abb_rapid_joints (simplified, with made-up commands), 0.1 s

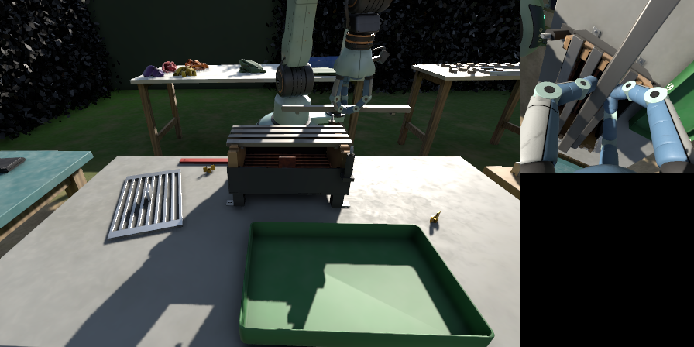R joints -8 -3 108 0 72 16, 340 56 246, -15 1 -99, 98 -14 -15, 12, tips 0 -21 145, 5 9 141, -6 9 141. Torso joints 163. Base. Camera 996 -228 451, -86 8 -50, 10 99 -2
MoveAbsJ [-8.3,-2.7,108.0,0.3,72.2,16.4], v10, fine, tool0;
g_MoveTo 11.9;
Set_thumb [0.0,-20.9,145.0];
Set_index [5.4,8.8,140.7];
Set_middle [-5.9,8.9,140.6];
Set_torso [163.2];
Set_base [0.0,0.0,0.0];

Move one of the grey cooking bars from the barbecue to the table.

MoveAbsJ [-17.8,-3.7,109.0,0.8,72.7,25.7], v400, fine, tool0;
g_MoveTo 0.0;
Set_thumb [0.0,4.1,131.2];
Set_index [-10.7,-6.7,126.3];
Set_middle [10.2,-5.6,126.2];
